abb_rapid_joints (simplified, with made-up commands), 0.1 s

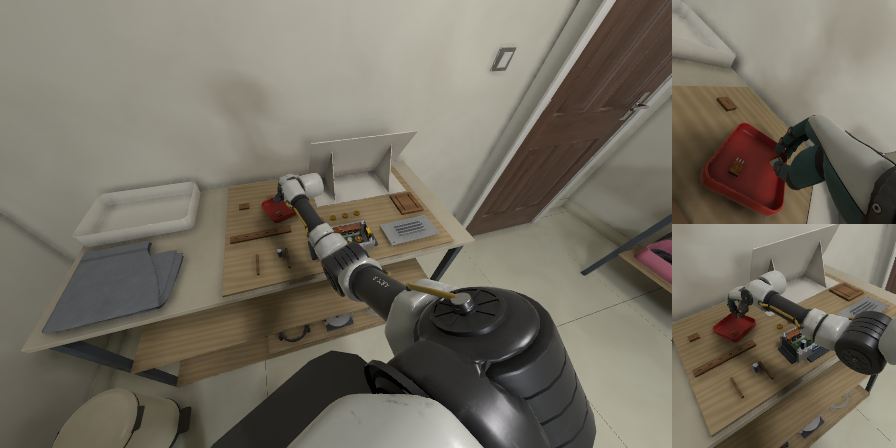R joints 43 12 55 15 -41 -8, 718 -342 79, 34 -1 -94, 94 -3 34, 9, tips 15 36 123, 23 59 125, 6 60 125, -10 43 56, -22 42 51. Torso joints 357. Base. Head -39 45. Camera 70 -55 658, 52 -44 -73, -63 -78 2
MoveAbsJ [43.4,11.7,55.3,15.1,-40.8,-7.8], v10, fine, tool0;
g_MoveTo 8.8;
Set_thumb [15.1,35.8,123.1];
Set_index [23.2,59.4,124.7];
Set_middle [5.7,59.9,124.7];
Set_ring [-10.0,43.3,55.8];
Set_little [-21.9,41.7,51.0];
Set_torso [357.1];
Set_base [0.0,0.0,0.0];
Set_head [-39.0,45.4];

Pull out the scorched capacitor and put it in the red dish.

MoveAbsJ [43.1,11.8,55.9,15.2,-41.1,-7.7], v30, fine, tool0;
g_MoveTo 0.0;
Set_thumb [17.1,55.1,115.2];
Set_index [21.3,49.1,120.7];
Set_middle [5.5,49.4,119.8];
Set_ring [-10.2,43.6,55.6];
Set_little [-21.4,41.5,51.5];
Set_base [0.1,0.0,0.0];
